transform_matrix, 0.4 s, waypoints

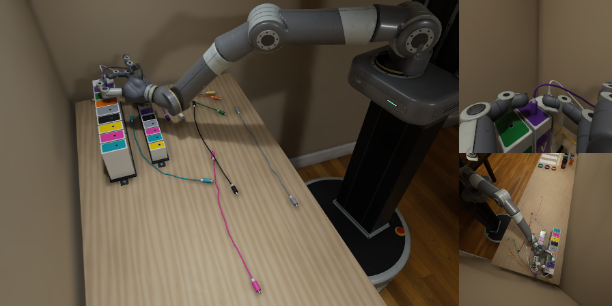R 794 -592 157, 63 -77 9, -77 -63 -5, 23, tips 0 -24 158, 30 123 159, 0 22 160, -30 124 157. Base. Camera 929 532 813, -35 -62 -70, -87 50 0
matrix: -0.092 -0.772 0.629 0.794 0.035 -0.634 -0.772 -0.592 0.995 -0.049 0.085 0.157; gripper: 0.023; thumb: 0.000 -0.024 0.158; index: 0.030 0.123 0.159; middle: 0.000 0.022 0.160; ring: -0.030 0.124 0.157
base: 0.000 0.000 0.000

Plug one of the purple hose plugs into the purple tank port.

matrix: -0.086 -0.773 0.629 0.793 0.036 -0.633 -0.773 -0.592 0.996 -0.044 0.082 0.157; gripper: 0.036; thumb: 0.000 -0.031 0.158; index: 0.030 0.125 0.156; middle: 0.000 0.028 0.160; ring: -0.030 0.125 0.156
